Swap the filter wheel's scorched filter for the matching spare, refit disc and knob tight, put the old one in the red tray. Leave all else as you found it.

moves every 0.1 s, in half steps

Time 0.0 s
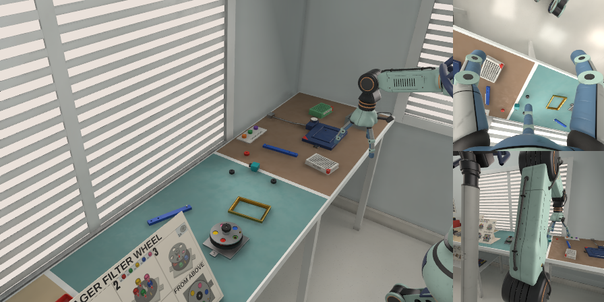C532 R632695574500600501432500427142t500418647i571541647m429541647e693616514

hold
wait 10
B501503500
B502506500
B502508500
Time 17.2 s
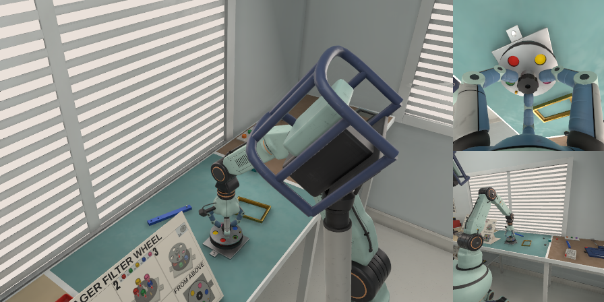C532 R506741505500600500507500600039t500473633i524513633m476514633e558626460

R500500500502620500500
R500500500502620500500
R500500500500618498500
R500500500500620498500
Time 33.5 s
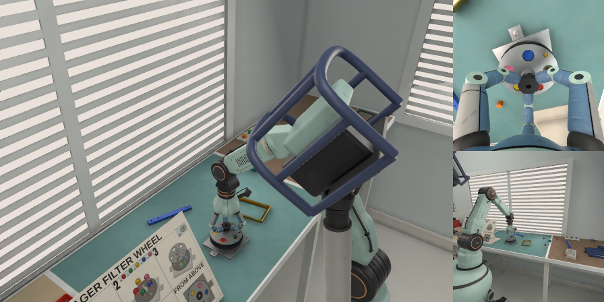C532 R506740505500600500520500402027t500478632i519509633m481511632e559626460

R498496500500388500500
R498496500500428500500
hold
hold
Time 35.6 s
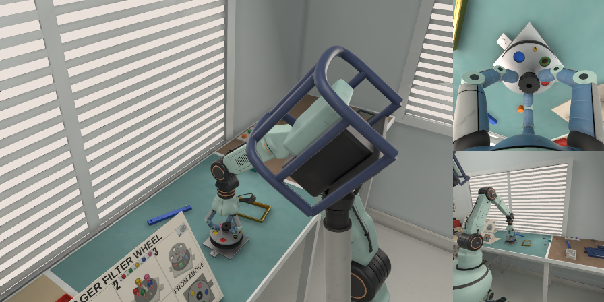C532 R506740505500600500457500410037t500474632i524512633m477513632e559626460

R500500500502610500500
R500500500500610500500
R500500500500612500500
R500500500500612498500
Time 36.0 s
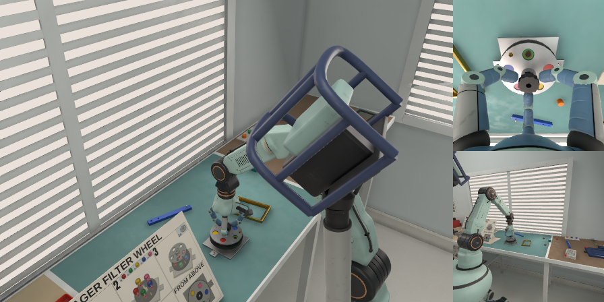C532 R506740505500600500408500460037t500473632i523513633m477513632e559625459

R500500500500612500500
R500500500500610500500
R500500500500610500500
R500500500500610500500t500505500i495497499m504498500
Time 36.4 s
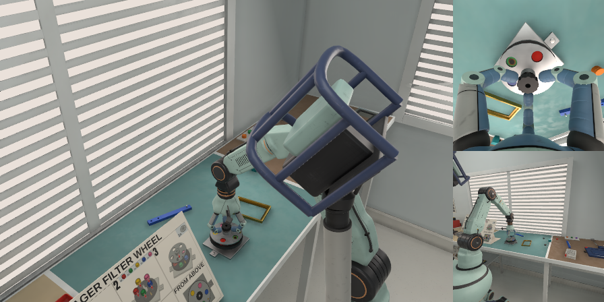C532 R506740505500600500414500550037t500473632i523513633m477513632e559625459

R500500500500612498500
R500500500500604498500i495497500
R498500500500566500500t500498500i500500501m504498500
R500500500500514500500t500499500i499500500m501499500
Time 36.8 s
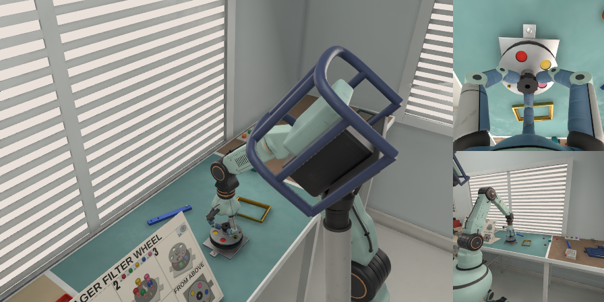C532 R506740505500600500456500590030t500476633i520511633m480512633e559626460

R502500500500456500500t500502499i496498497m503497498
R500500500500412502500t500504498i494497496m504497497
R500500500500394502500i495497497
R500500500500390500500i495496497m505498497
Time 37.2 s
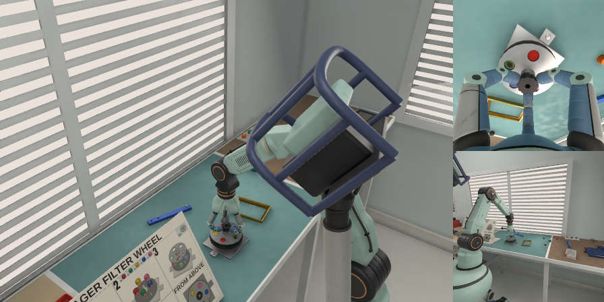C532 R506740505500600500412500547029t500477632i519512632m481510632e559625459

R500498500500388500500t500504498m506498497
R500498500500388500500i493495496
R502498500500386502500t500505497m507497496
R500498502498386502500i491494495m508496496
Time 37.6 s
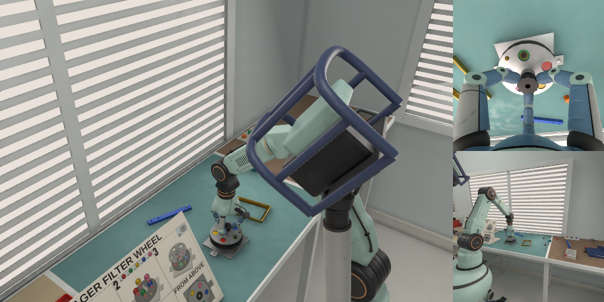C532 R506740504500600500403500476028t500477632i519511632m482511632e559625459

R500498502500388500500
R500498502500388500500t500505498m507496496
R500496502500388500500
R500496502500388502500
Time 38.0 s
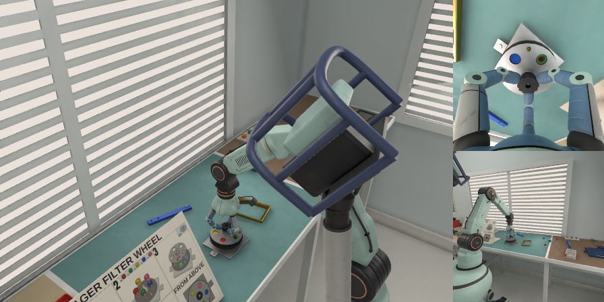C532 R506740504500600500462500407028t500477632i519511633m482511632e559626459

R500496502500388502500i491494494
R500496502500390500500
R498496502500388500500
R498498502500396502500
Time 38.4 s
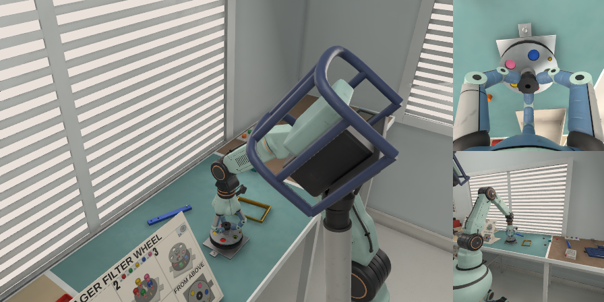C532 R506739504500600500543500410028t500477632i519511632m482511632e559625459

R500498502500436502500
R500498502500476500500
hold
hold
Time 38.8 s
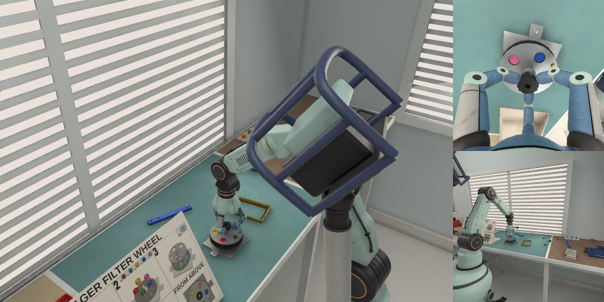C532 R506739504500600500560500420028t500477632i519511632m482511632e559625459

R498486502
R502474502500504500500
R522470503500514500500
R548476504500528500500
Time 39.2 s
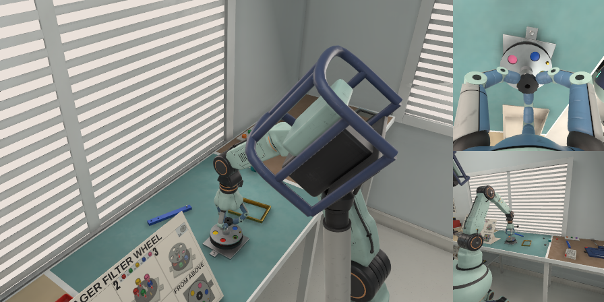C532 R509734505500600500554500416028t500477632i519511632m482510632e562623457

R576488506500544500500
R596500509500554500500
R604506508500558498500
R602512507498560498500
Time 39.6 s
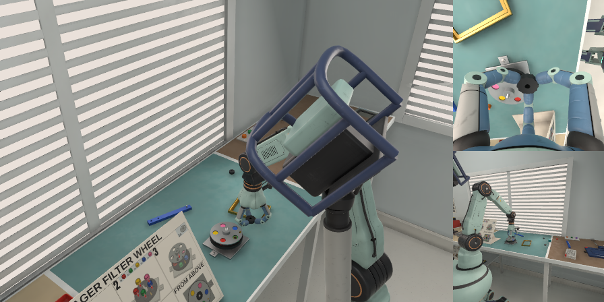C532 R530734507499600500517500401028t500477632i519511632m482510632e571619453

R590534508498554498500
R574556508500544498500
R542572504500524498500
R518576500
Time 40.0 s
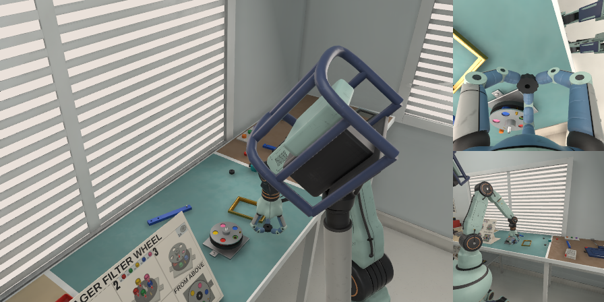C532 R542745508499600499491499400028t500477632i519511632m482510632e572620456

R502560500
R500540500
R500526498502500500500
R500520498t500505497i492495496m507497496
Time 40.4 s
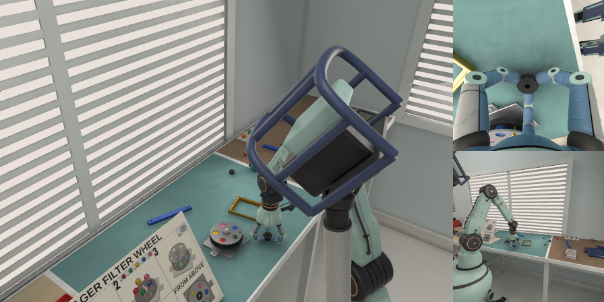C532 R543755508500600500490500400028t500477632i519511632m482510632e568623462

R500512500
hold
R500500500
hold
Rt500504498i494496496m505497497
Rt500501499i498499499m502499499
Rt500499500i501500500m499500500
Rt500497500i503502500m497502500
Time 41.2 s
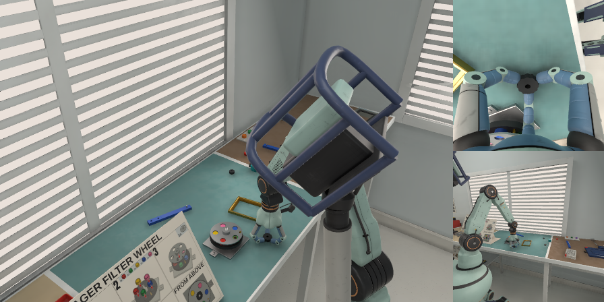C532 R543756508500600500490500400029t500476631i520511632m482511632e568624463

R500498500t500495500i504502500m496503500
R500484500t500494501i505503500m494503500
R500466500t500499501i502501500m497501501
R500444500
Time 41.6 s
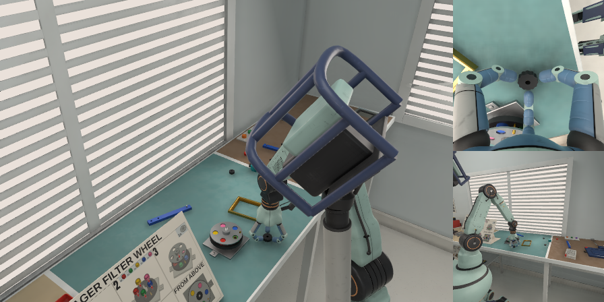C532 R543753508500600500490500400040t500471632i524514632m477514632e569622461

R494428499
R474422499500496500500
R448426497500490500500
R422452494498484500500
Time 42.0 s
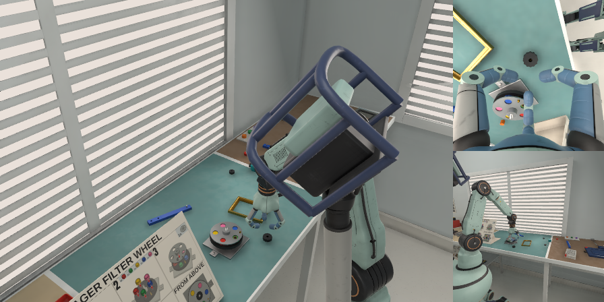C532 R537737507500600501493501400038t500473633i524514632m477514633e574618452

R402478493498480500500
R396494492498478500500
R396502492500478500500
R408514492500480500500
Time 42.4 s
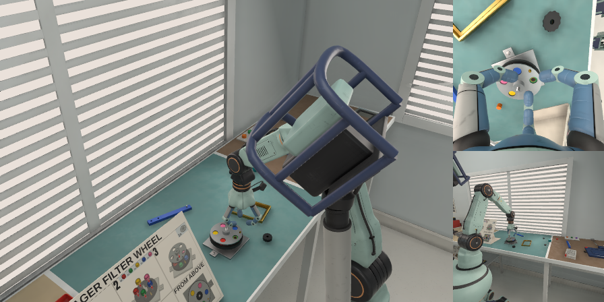C532 R516734506501600500509500400038t500473633i524514632m477514633e566621456

R428528493500484502500
R458538496
R486540500
R500536500
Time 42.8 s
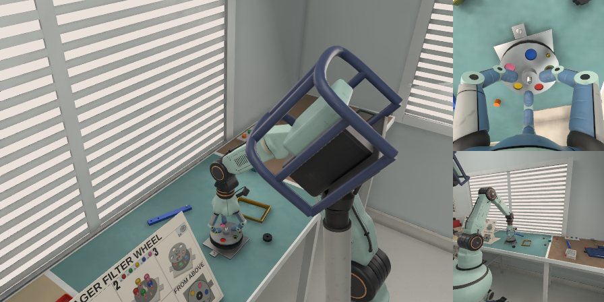C532 R506741505501600500516500401038t500473633i524514632m477514633e558626460

R502528500
R502516500
hold
hold
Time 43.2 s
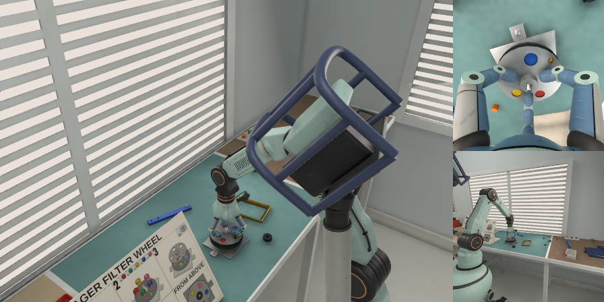C532 R506745505500600500516500401038t500473632i524514632m477514632e557627461

Rt500506500i496498500m504498500
hold
Rt500505500i496498500m504497500
Rt500503500i496498500m504497500
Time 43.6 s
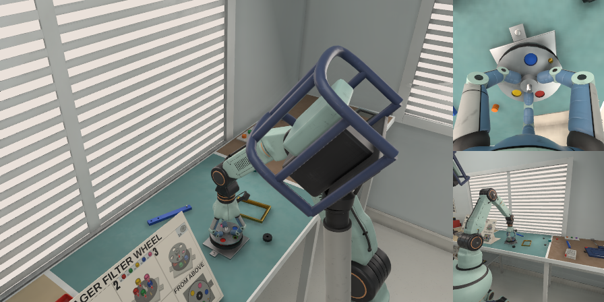C532 R506745505500600500516500401030t500478632i521512632m480512633e557627461

Rt500502500i496498500m504497500
Rt500503500i496498500m504498500
Rt500503500i500500501m501500500
Rt500501499i497498498m504498498
Rt500504497i492495495m508496495
Rt500506495i489493492m511493492
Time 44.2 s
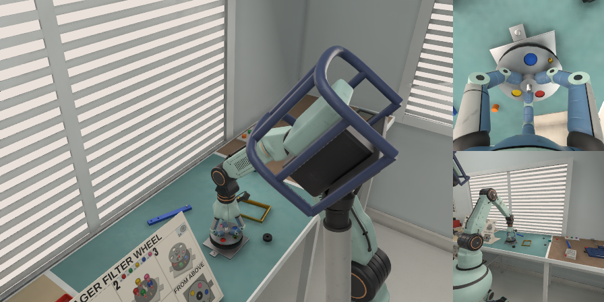C532 R506745505500600500516500401022t500481632i517510632m484509632e557627461

Ri489494493m510494493
hold
Ri490495494
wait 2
R500486500
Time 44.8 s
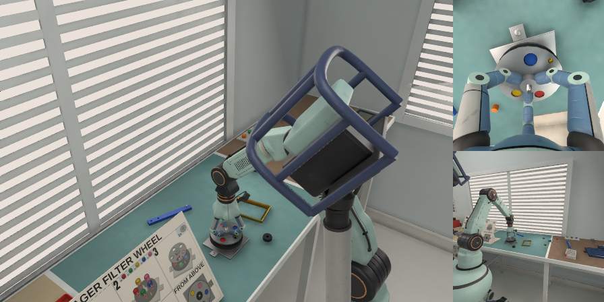C532 R506745505500600500516500401022t500481632i517509632m484509632e557627461

R500472500
R500466500
R498464502
R489460511
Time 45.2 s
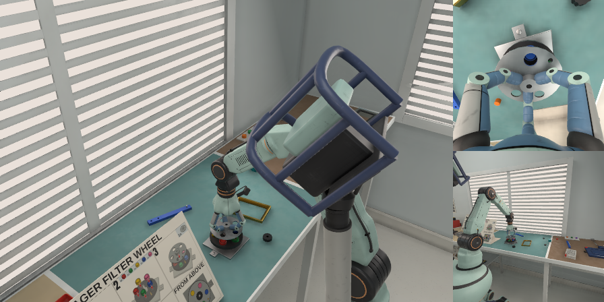C532 R506738505500600500516500401022t500481631i517509632m484509632e560625459

R477462523
R456480545
R437500564500502500500
R425508577
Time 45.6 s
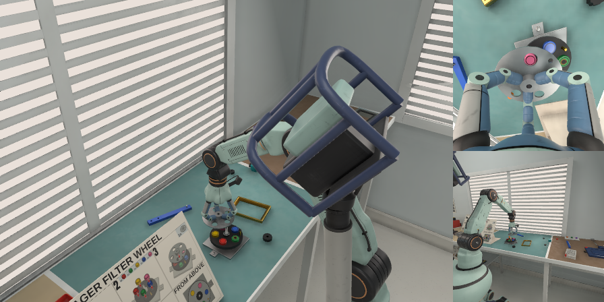C532 R497733514500600500515500401022t500481631i517509632m484509632e554629464

R423512577500502500500
R431530567500502500500
R440550559
R463570539502502502500
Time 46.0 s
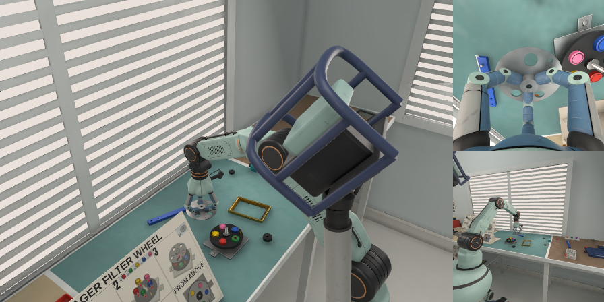C532 R482739529501600499514499401022t500481631i517509632m484508632e542645475

R486578514
R498564502
R500544498
R500530500
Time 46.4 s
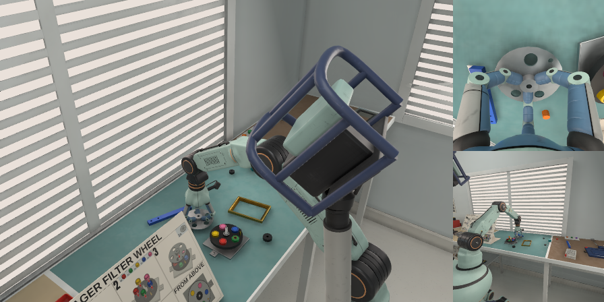C532 R480753531500600500514500401022t500481631i517509632m484508632e538652479

R500520500
hold
hold
R500502500
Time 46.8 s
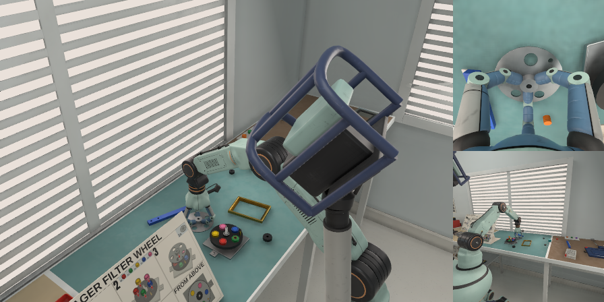C532 R480756531500600500514500401022t500481631i517509632m484508632e537652480

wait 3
Rt500503499i494497497m505498497
Rt500500501i499500500m501500500
Rt500498500i502501500m498501500
R500498500t500496500i504502500m496502500
R500484500t500494500i505503500m495503500
R500464500t500498500i501501500m498502500
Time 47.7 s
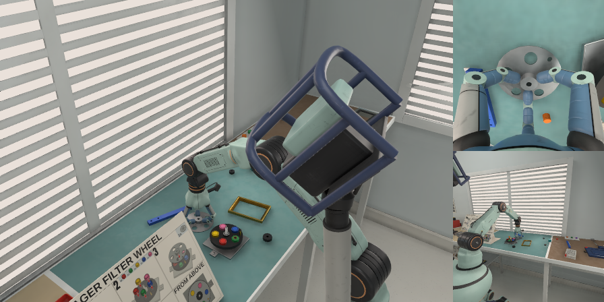C532 R480753531500600500514500401032t500476632i521512632m479511632e538652479

R502440498500502500500t500499500i500501500
R505422495500510500500
R519424480500532500500
R535438466500554500500t500500501
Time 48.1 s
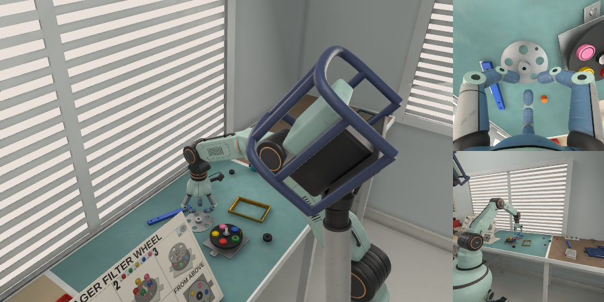C532 R483738528499600500497500400032t500476632i520512632m479512632e542644475

R546462458498568498500
R548484454498574498500
R549496452500578498500
R551498452500578498500
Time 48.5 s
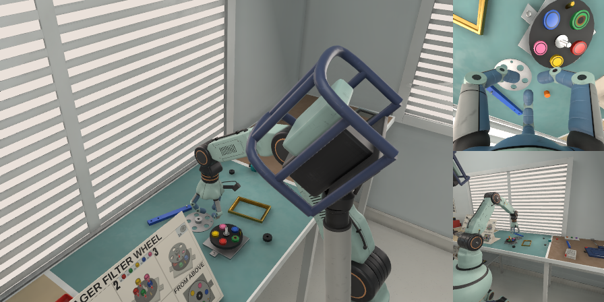C532 R494735518500600501444500417032t500476633i520512632m479512632e551633467

R550498454498576500500
R548498454498576500500
R548498454500576498500
R548500454500576498500
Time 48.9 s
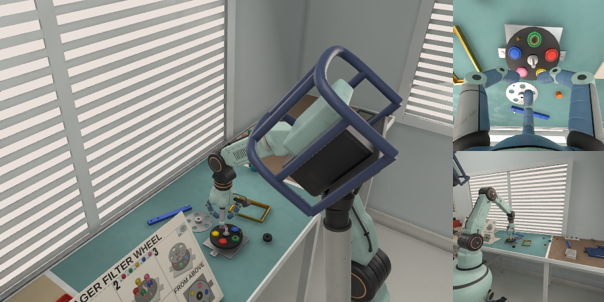C532 R504734508500600501408500461032t500476633i520512632m480512632e559626460

R548500454498576498500
R548504456498574500500
R534526468500552500500
R521546481498530498500
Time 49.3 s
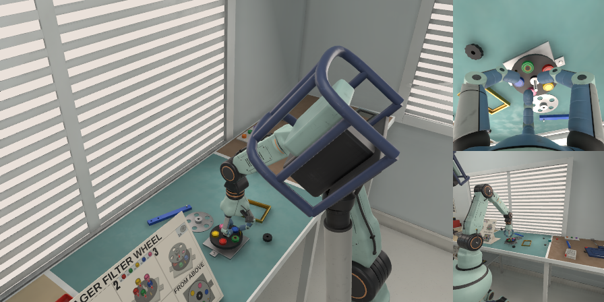C532 R513738500499600501400499505032t500476633i520512632m480512632e565622455

R507548493498514498500
R500538498
R500528500
R500522500t500505500i496497501m504498501
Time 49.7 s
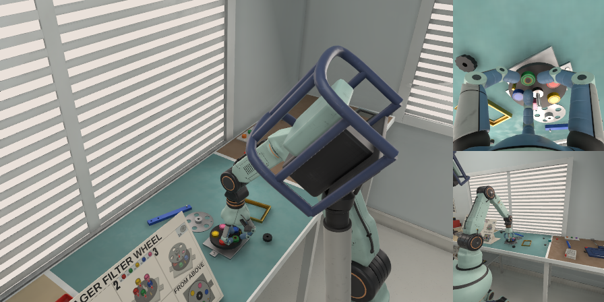C532 R513746499500600500400500509032t500476633i520512632m480511632e561624458

R502514500
Rt500505499m504498500
Rt500504500i495497500m505497500
Rt500499500i499500500m505497500
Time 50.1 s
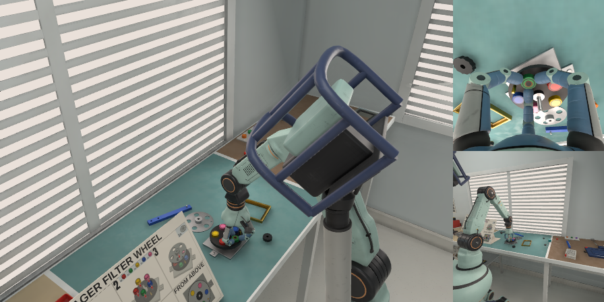C532 R514747499500600500400500509022t500481633i517510633m484509633e561624458

Ri498499498m501500499
Rt500501498i496497497m503498497
Rm502499497
Rt500503498
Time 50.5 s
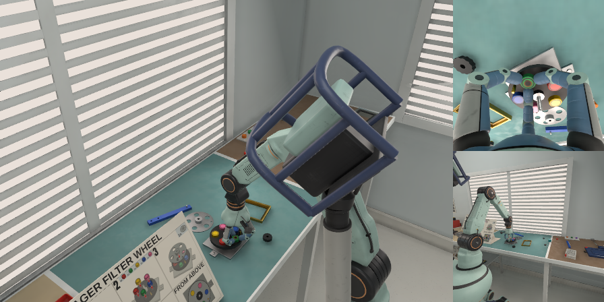C532 R514747499500600500400500509021t500480632i516509633m485508632e561624458

hold
hold
R500490500m503499499
R498480500t500503499
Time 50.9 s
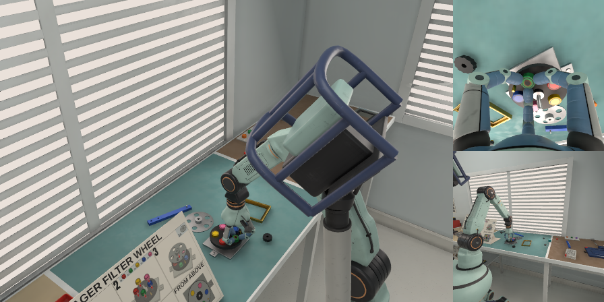C532 R514746499500600500400500509020t500481632i515508632m485508632e561624458

R498466500
R504456503m503498498
R519446513
R535444525
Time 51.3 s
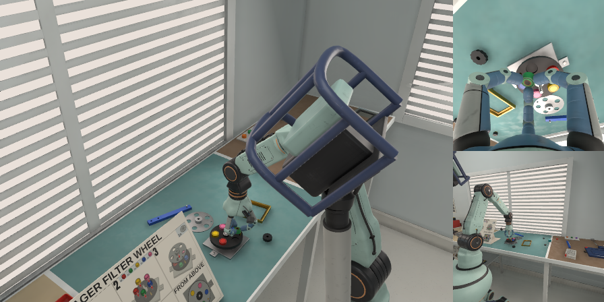C532 R516736501500600500400500509020t500481632i515508632m485508632e566621454

R559466544t500502499
R579492557
R587504562m504497498
R588504564t500503498i496498498m504497497
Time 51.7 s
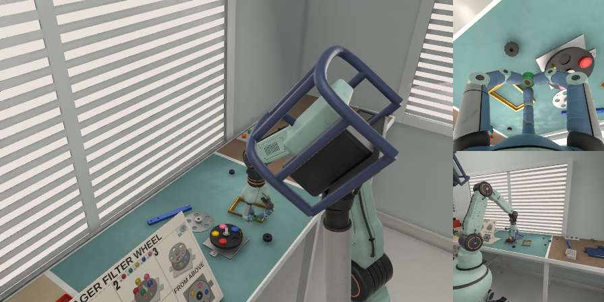C532 R530733511500600500400500509020t500481632i515508632m485508632e571619454

R588506564
R589508562
R590510564
R587518562
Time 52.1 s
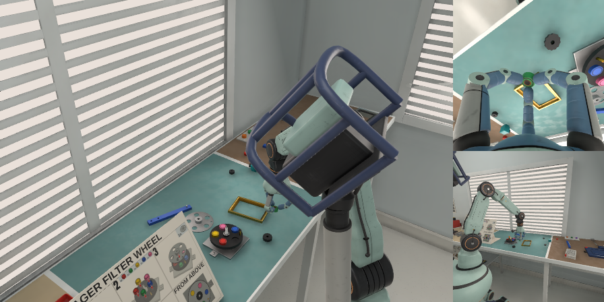C532 R552735527500600500400500509020t500481632i515508632m485508632e574621460

R570540550
R550560535
R528558520
R511544508502500500500
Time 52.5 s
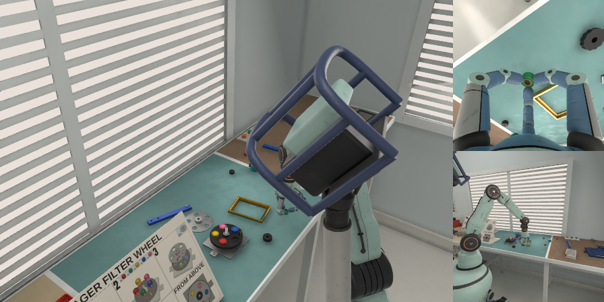C532 R561746533500600500400500509020t500481632i515508632m485508632e574625470

R502522500
Rt500502499i499499500m503497498
hold
hold
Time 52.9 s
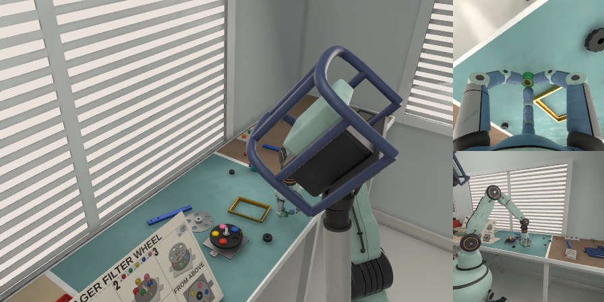C532 R561747533500600500400500509020t500481632i515508633m485508632e574626471

R500512500
R500524500
R500526500
R500520498
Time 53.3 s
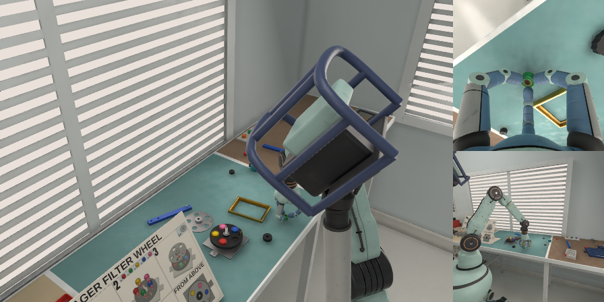C532 R561752533500600500400500509020t500481632i515508633m485508632e573627473

R500518498
R500514500
R500508500
hold
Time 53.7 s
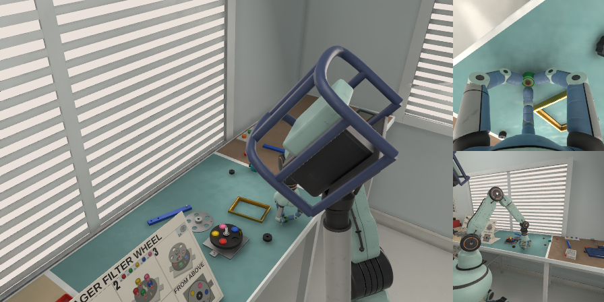C532 R561754533500600500400500508020t500481632i517509634m486508631e573628475

Rt500502499i496498498
Rm503497498
R500500500t500503499i495498497
hold
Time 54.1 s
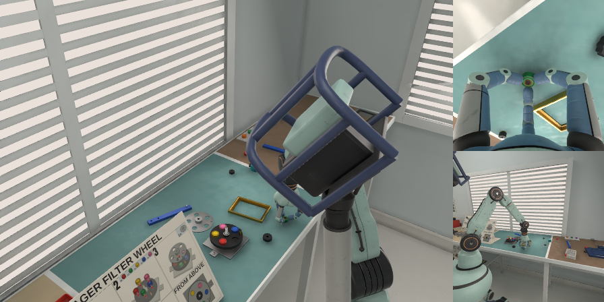C532 R561754533500600500400500508020t500481632i516509633m486507631e573628475

hold
hold
R500500500
hold
hold
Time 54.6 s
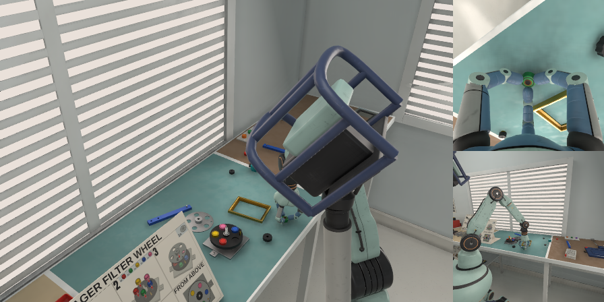C532 R561754533500600500400500509020t500481632i516509633m485507631e573628475

hold
Ri497497498
R500502500t500501499i498499499m502499499
R500504500t500499500i500501500m499500500
Rt500497500i502501500m498501500
